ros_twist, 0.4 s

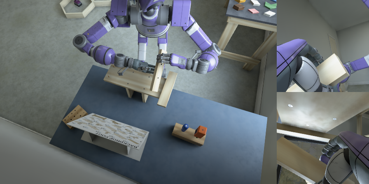R 451 52 284, 39 80 46, -26 58 -77, 79, tips 15 0 124, 21 94 126, 4 94 125, -13 95 122. L 399 97 336, -29 -82 -50, -25 57 -78, 48, tips 15 -14 124, 21 -77 125, 4 -78 125, -12 -78 121. Base. Camera 996 95 1194, -40 -12 -91, -11 99 -8

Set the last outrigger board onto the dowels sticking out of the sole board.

right_twist: {linear: {x: 0.023, y: 0.046, z: 0.027}, angular: {x: 0.01, y: -0.03, z: 0.00}}
right_gripper: {position: 0.080}
right_thumb: {thumb_x: 0.000, thumb_y: 0.000, thumb_z: 0.000}
right_index: {index_x: 0.000, index_y: 0.000, index_z: 0.000}
right_middle: {middle_x: 0.000, middle_y: 0.000, middle_z: 0.000}
right_ring: {ring_x: 0.000, ring_y: 0.000, ring_z: 0.000}
left_twist: {linear: {x: 0.000, y: 0.000, z: 0.000}, angular: {x: 0.00, y: 0.00, z: 0.00}}
left_gripper: {position: 0.033}
left_thumb: {thumb_x: 0.000, thumb_y: 0.000, thumb_z: 0.000}
left_index: {index_x: 0.000, index_y: 0.000, index_z: 0.000}
left_middle: {middle_x: 0.000, middle_y: 0.000, middle_z: 0.000}
left_ring: {ring_x: 0.000, ring_y: 0.000, ring_z: 0.000}
cmd_vel: {linear: {x: 0.000, y: 0.000}, angular: {z: 0.000}}
